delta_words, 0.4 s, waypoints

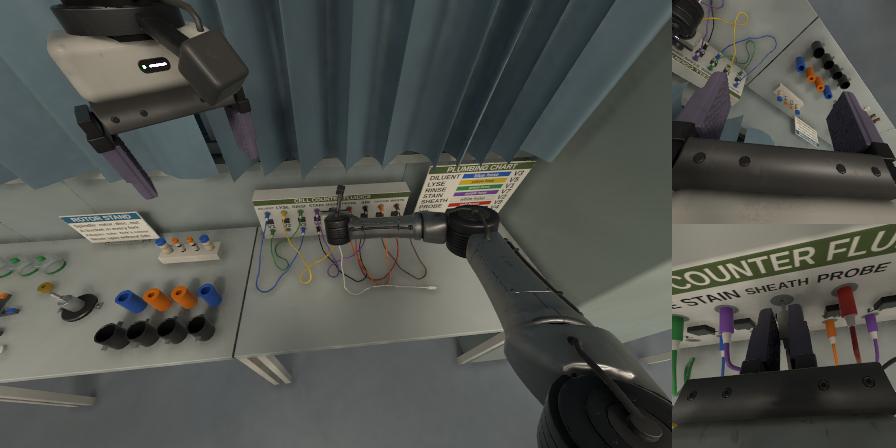R -7 565 564, -7 50 86, 100 0 9, 12. L -144 127 207, 0 100 0, -76 0 -65, 94. Base. Camera 725, 0 74 67, 100 0 0

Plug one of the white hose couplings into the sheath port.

R left 1 up 1 away 6 close 12 L right 0 B500500500
